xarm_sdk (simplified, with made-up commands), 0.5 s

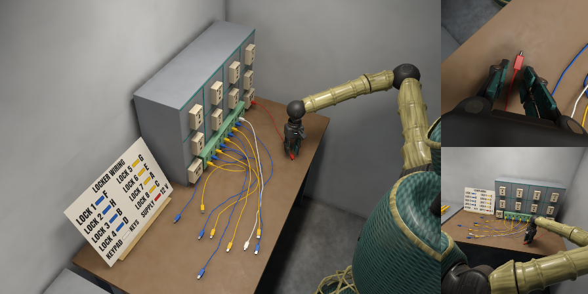R 606 -405 35, -9 10 -99, 76 65 0, 32. Base. Camera 295 818 1265, 36 -61 -71, -86 -51 0
arm.set_servo_cartesian([606.5, -404.8, 34.8, -179.7, -7.8, 130.8])
arm.set_gripper_position(242)
base.move(0.0, 0.0, 0.0)

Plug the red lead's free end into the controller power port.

arm.set_servo_cartesian([606.8, -405.0, 22.6, -179.9, -7.7, 130.8])
